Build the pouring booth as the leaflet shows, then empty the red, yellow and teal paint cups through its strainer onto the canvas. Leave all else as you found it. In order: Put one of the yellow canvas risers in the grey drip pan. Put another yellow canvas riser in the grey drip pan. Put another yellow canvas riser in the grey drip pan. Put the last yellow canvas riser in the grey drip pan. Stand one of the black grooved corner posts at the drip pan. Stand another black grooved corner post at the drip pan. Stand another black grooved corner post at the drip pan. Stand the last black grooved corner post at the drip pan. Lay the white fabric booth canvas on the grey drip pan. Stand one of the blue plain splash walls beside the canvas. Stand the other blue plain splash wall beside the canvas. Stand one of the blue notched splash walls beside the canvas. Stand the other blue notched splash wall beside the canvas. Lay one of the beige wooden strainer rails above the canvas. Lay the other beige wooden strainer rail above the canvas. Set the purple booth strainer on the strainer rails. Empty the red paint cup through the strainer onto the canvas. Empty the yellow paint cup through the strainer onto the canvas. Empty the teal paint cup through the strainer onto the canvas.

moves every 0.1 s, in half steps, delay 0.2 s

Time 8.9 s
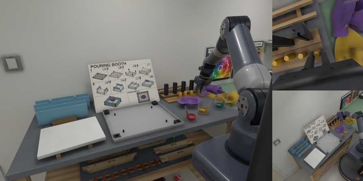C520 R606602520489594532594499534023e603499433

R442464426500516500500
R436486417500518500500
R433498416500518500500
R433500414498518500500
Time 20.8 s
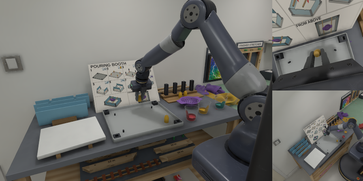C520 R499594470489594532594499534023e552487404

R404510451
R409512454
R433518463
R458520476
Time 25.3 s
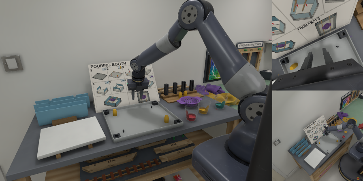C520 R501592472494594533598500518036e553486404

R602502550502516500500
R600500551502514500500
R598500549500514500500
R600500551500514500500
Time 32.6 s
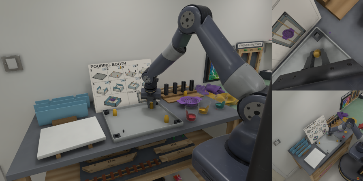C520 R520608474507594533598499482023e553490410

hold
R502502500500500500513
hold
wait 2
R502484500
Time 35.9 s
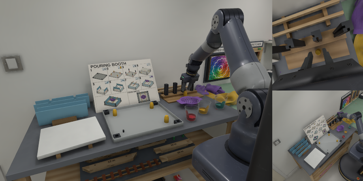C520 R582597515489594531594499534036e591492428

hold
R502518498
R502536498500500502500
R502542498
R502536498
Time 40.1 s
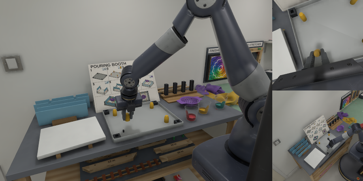C520 R485595416489594532594499534023e549479379

R497524496
R500508500
R502500500
hold
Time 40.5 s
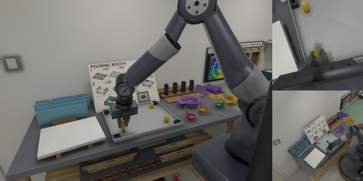C520 R481601413489594532594499534023e542483377

hold
hold
R502498502
R503498504
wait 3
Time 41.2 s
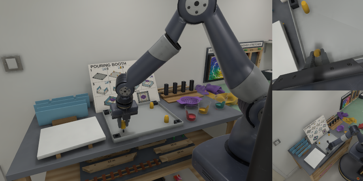C520 R481601413489594532594499534023e542483378

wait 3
R502510498
R503522495
R504528497
R502526500
R502516500
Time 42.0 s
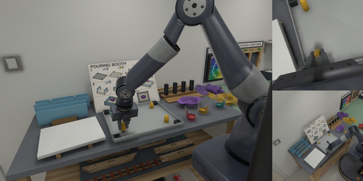C520 R481604413489594532594499534023e541484378

hold
hold
R502500500500500500513
hold
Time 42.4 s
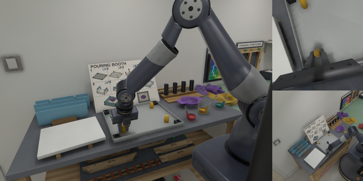C520 R481607413489594532594500534023e539485378

R502500500
hold
R504486501
R504460501
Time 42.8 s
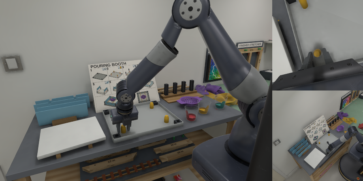C520 R481607413489594532594500534036e539485378

R513440514498504500506
R529434531498512500500
R546440552498520500500
R559452567498526500500
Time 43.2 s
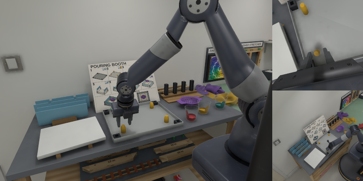C520 R483598415489594532595500532042e544482378

R567464576498530500500
R569468577498530500500
R569468577498530502500
R571468577498530500500
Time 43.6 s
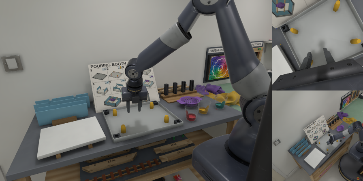C520 R496588429495595532599501512042e554476381

R571472577498530500500
R571476577498532500500
R572480579498532500500
R570484579498530500500
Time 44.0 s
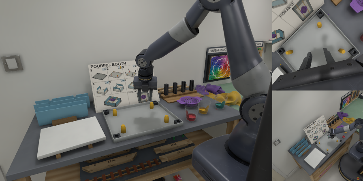C520 R511582446501595530599502489042e562474386

R571490577498530500500
R568492574498530500500
R561494567498526500500
R550498555500522500500
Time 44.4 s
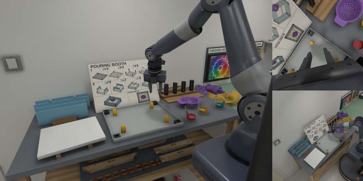C520 R526579463508596527594502467042e567475393

R550500555500522500500
R559498565498526502500
R569498576498530502500
R572498579498532500500
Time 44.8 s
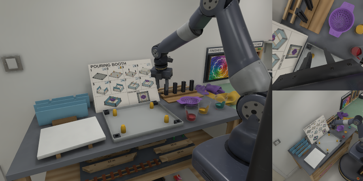C520 R538579477512596524587502450042e569477400

R572500579498532500500
R571500577498530500500
R571498577498530500500
R571498577498532500500
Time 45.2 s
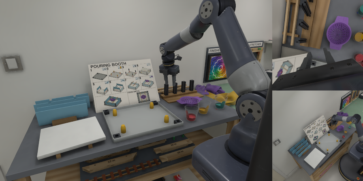C520 R553579494516597518572502431042e572482412

R571500577498532500500
R571500577500530500500
R569498576500530500500
R567498576498530500500
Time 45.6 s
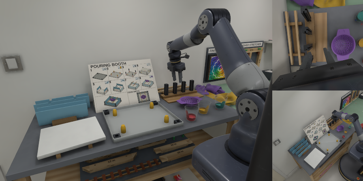C520 R568579511519597512554500416042e577492425

R555506560498524502500
R536520537500516502500
R518520517502508500500
hold
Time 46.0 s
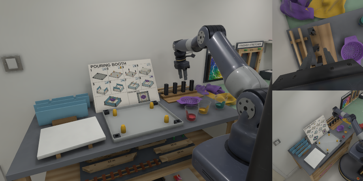C520 R581580526519598507536499407042e582506438

R500500500
hold
hold
hold
hold
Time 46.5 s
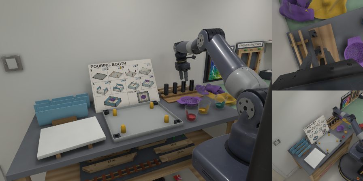C520 R582583527520598507534500406042e582510440

hold
R499498496
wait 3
R502514498
R502528498
R502536498
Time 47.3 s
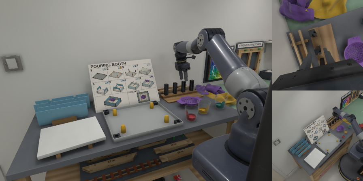C520 R582583527520598507534500406042e582509440

R502536498500500500500
R502534498
R500528498
R500514500
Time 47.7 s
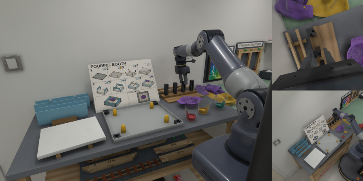C520 R582590527520598507534499406042e582511441

hold
hold
R502498498500500500460
R502498498500500500460
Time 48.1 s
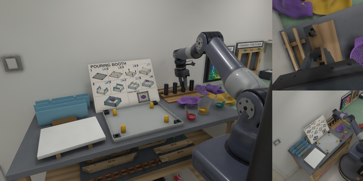C520 R582594527520598507534499406042e582513442

R502498498500500500460
hold
hold
hold
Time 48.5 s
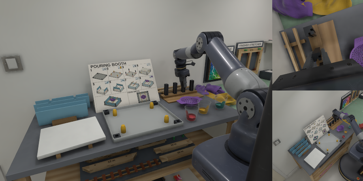C520 R582594527520598507534499406022e582513442

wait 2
R500472498
R496446493500496500500
R488438472500486500500
R477448450500476500500
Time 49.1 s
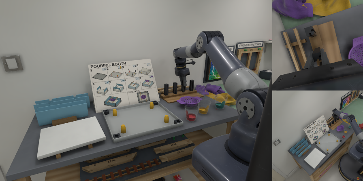C520 R582590527520598507534499406022e582512442

R470466433500468500500
R466486425498464500500
R466498423498464500500
R466498423500464500500
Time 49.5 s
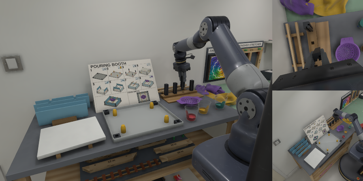C520 R577581515519598511552499415022e581498432

R464498424500462502500
R464498424498462500500
R466498423498462500500
R464496424500462500500
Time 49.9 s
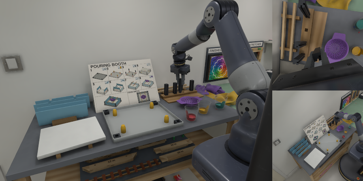C520 R569581499514598515574500433022e580486419

R464496424500464500500
R463498428498464500500
R463498430498462500500
R463498432498462500500
